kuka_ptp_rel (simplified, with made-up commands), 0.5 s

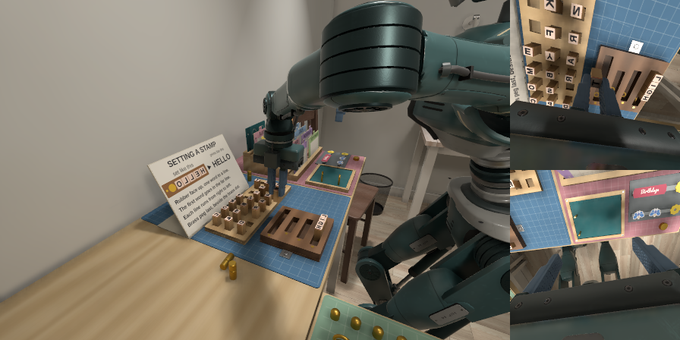R joints 95 40 -77 126 103 -101 88, 331 -118 231, 0 0 -100, 0 -100 0, 110. L joints 100 45 -112 107 -88 73 -35, 441 193 91, 1 -1 -100, -100 10 -1, 15. Torso joints 379. Base. Camera 281 717 387, 35 -84 -40, -92 -38 -1

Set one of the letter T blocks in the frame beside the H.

R: PTP_REL {A1 -0.22, A2 0.07, A3 -0.17, A4 0.11, A5 -0.30, A6 0.17, A7 -0.03}
L: PTP_REL {A1 1.54, A2 19.88, A3 -5.23, A4 19.25, A5 -8.89, A6 0.23, A7 0.91}
L: GRIP(0.0)
SET_torso({t1 1.9})
